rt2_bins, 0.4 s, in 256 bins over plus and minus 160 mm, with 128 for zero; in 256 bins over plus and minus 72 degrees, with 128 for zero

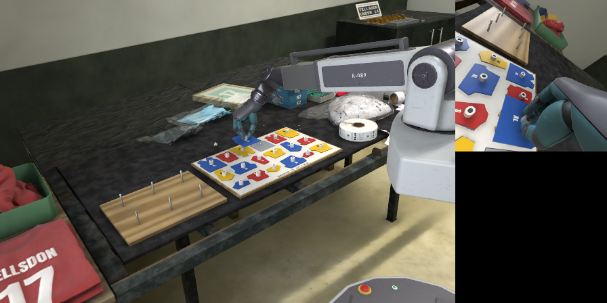R 656 -197 77, 1 1 -100, 75 67 1, 7, tips 16 37 122, 24 61 123, 6 57 123, -8 29 67, -17 31 59. Base. Camera 84 985 662, 43 -79 -44, -89 -45 -8

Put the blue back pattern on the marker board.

0 108 83 115 128 128 129 255 128 128 128 128 128 128 128 128 128 128 128 128 128 128 128 128 128 128
